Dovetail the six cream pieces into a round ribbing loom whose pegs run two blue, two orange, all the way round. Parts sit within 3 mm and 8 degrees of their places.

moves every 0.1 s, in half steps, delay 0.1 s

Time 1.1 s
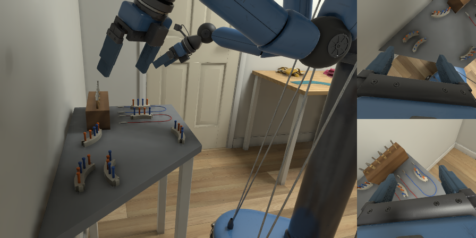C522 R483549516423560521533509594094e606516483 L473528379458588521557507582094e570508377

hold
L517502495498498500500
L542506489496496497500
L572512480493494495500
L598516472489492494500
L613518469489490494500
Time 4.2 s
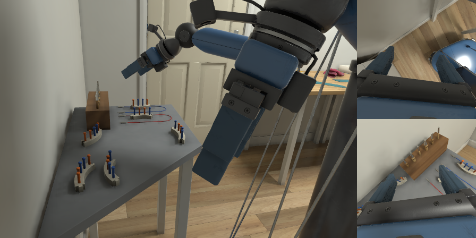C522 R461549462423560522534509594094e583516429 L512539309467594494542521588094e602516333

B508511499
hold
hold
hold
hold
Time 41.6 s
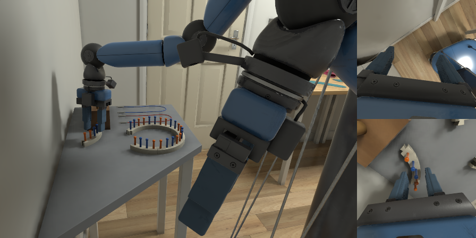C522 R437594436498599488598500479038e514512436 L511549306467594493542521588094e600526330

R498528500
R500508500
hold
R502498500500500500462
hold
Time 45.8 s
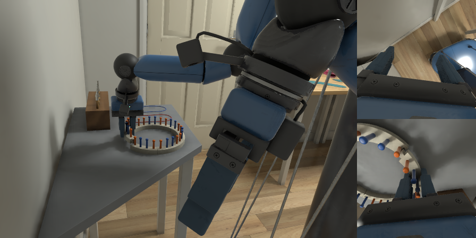C522 R463594437496599515404500472022e545526431 L511549307467594493542521588094e600526330

R498502500
R498504500
R500504500
R500502500
hold
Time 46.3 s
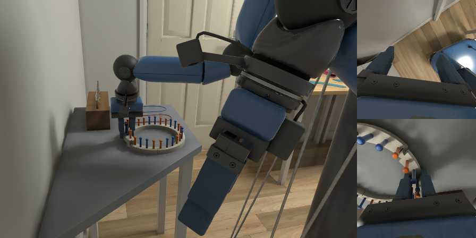C522 R463595437496599515404500472022e545526431 L511549306467594493542521588094e600526330

hold
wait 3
R500500498502500500500
R500502498
hold
R500502500498500500500
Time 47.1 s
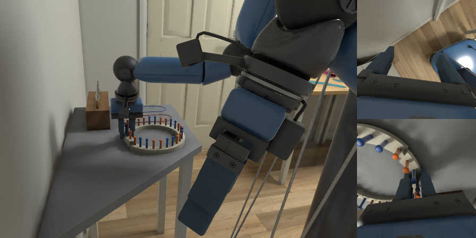C522 R463595437495599516404500472022e545526431 L511549306467594493542521588094e600526330

R500502500
R500502500498500500500
hold
hold
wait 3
R502502500498500500500
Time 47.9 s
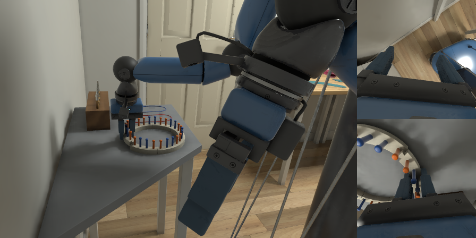C522 R463595437496599515404500472022e544525431 L511549306467594493542521588094e600526330

R502506502494500499500
R502510502494502497500
R498510500
R498508498498500500500
R500508500
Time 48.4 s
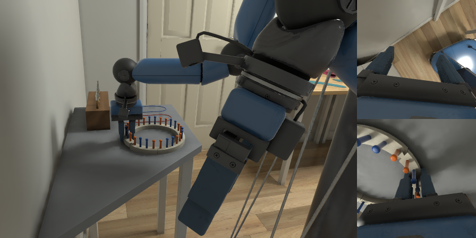C522 R463598437497599511404500472022e543525431 L510549307467594493542521588094e600526330

R502506500
hold
R500500500
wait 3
R500498500500500500516
hold
R500500500
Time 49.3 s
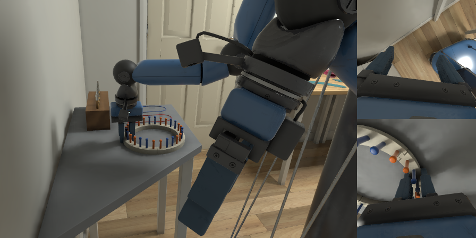C522 R463599437497599511404500472022e543525431 L511549306467594493542521588094e600526330

hold
hold
hold
R500484500
R500458500
